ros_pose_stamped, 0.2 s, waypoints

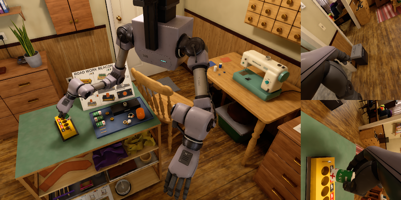R 491 -437 175, 6 -56 -83, 95 29 -12, 26, tips 15 27 124, 22 68 126, 5 68 125, -12 42 56, -28 40 51. L 592 425 394, 0 0 -100, -100 0 0, 96, tips 15 12 123, 26 -105 124, 5 -106 125, -16 -106 122, -40 -102 103. Base. Camera 917 576 1050, -61 -46 -65, -56 82 -5
right_pose: {position: {x: 0.4905, y: -0.4366, z: 0.1745}, orientation: {x: 0.555, y: 0.778, z: -0.220, w: 0.197}}
right_gripper: {position: 0.0264}
right_thumb: {thumb_x: 0.0151, thumb_y: 0.0265, thumb_z: 0.1244}
right_index: {index_x: 0.0223, index_y: 0.0677, index_z: 0.1255}
right_middle: {middle_x: 0.0050, middle_y: 0.0683, middle_z: 0.1249}
right_ring: {ring_x: -0.0117, ring_y: 0.0421, ring_z: 0.0560}
right_little: {little_x: -0.0276, little_y: 0.0395, little_z: 0.0511}
left_pose: {position: {x: 0.5923, y: 0.4247, z: 0.3942}, orientation: {x: -0.707, y: 0.707, z: 0.000, w: 0.000}}
left_gripper: {position: 0.0960}
left_thumb: {thumb_x: 0.0150, thumb_y: 0.0120, thumb_z: 0.1231}
left_index: {index_x: 0.0259, index_y: -0.1054, index_z: 0.1244}
left_middle: {middle_x: 0.0050, middle_y: -0.1062, middle_z: 0.1253}
left_ring: {ring_x: -0.0161, ring_y: -0.1063, ring_z: 0.1217}
left_little: {little_x: -0.0397, little_y: -0.1020, little_z: 0.1032}
base: {forward: 0.0000, left: 0.0000, turn_left: 0.000}

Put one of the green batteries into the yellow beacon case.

right_pose: {position: {x: 0.5004, y: -0.4437, z: 0.1560}, orientation: {x: 0.549, y: 0.753, z: -0.237, w: 0.275}}
right_gripper: {position: 0.0115}
right_thumb: {thumb_x: 0.0179, thumb_y: 0.0486, thumb_z: 0.1184}
right_index: {index_x: 0.0214, index_y: 0.0567, index_z: 0.1229}
right_middle: {middle_x: 0.0050, middle_y: 0.0593, middle_z: 0.1216}
right_ring: {ring_x: -0.0117, ring_y: 0.0428, ring_z: 0.0560}
right_little: {little_x: -0.0276, little_y: 0.0402, little_z: 0.0503}
left_pose: {position: {x: 0.5923, y: 0.4245, z: 0.3942}, orientation: {x: -0.707, y: 0.707, z: 0.000, w: 0.000}}
base: {forward: 0.0000, left: -0.0001, turn_left: 0.000}
